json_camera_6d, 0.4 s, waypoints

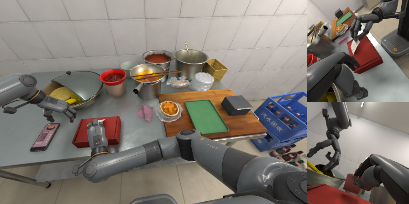R -294 115 570, -42 -27 87, 2 -96 -29, 0, tips 17 41 123, 24 53 124, 6 54 124, -14 43 56. L -461 88 582, -24 72 65, -93 2 -36, 66, tips 17 -5 124, 27 -88 125, 6 -88 125, -13 -40 67. Base. Head -8 46. Camera 626, 0 -69 -72
{"right": {"position": [-0.294, 0.115, 0.570], "rotation": [-0.906, 0.107, -0.409, 0.019, -0.957, -0.291], "gripper": 0.000, "thumb": [0.017, 0.041, 0.123], "index": [0.024, 0.053, 0.124], "middle": [0.006, 0.054, 0.124], "ring": [-0.014, 0.043, 0.056]}, "left": {"position": [-0.461, 0.088, 0.582], "rotation": [0.272, 0.695, -0.666, -0.932, 0.017, -0.363], "gripper": 0.066, "thumb": [0.017, -0.005, 0.124], "index": [0.027, -0.088, 0.125], "middle": [0.006, -0.088, 0.125], "ring": [-0.013, -0.040, 0.067]}, "base": [0.000, 0.000, 0.000], "head": [-0.138, 0.803]}

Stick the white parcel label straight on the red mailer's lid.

{"right": {"position": [-0.296, 0.119, 0.574], "rotation": [-0.905, 0.091, -0.417, 0.033, -0.959, -0.281], "gripper": 0.000, "thumb": [0.018, 0.047, 0.121], "index": [0.024, 0.047, 0.122], "middle": [0.006, 0.052, 0.123], "ring": [-0.013, 0.043, 0.056]}, "left": {"position": [-0.445, 0.090, 0.584], "rotation": [0.272, 0.695, -0.665, -0.932, 0.017, -0.363], "gripper": 0.066, "thumb": [0.016, -0.006, 0.124], "index": [0.027, -0.088, 0.125], "middle": [0.006, -0.087, 0.124], "ring": [-0.013, -0.040, 0.067]}, "base": [0.000, 0.000, 0.000], "head": [-0.138, 0.803]}
